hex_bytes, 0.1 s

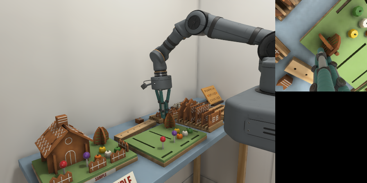R 123 302 886, 6 99 -8, 68 -10 -73, 9. Base. Camera 381, -1 19 98, 100 4 0

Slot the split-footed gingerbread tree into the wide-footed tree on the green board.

800800800800800800CEF800800800
